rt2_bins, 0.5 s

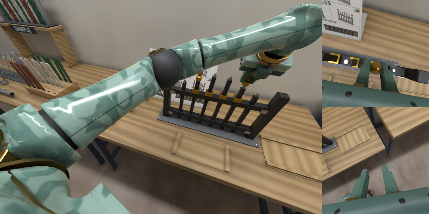R 408 -463 394, 50 0 -86, 0 -100 0, 28. L 688 22 306, 47 13 -87, 26 -96 0, 21. Base. Head 35 44. Camera 180 47 551, 59 42 -69, 58 -82 0

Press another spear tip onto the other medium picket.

0 128 128 128 128 128 128 189 128 128 120 128 128 128 255 128 128 128 128 128
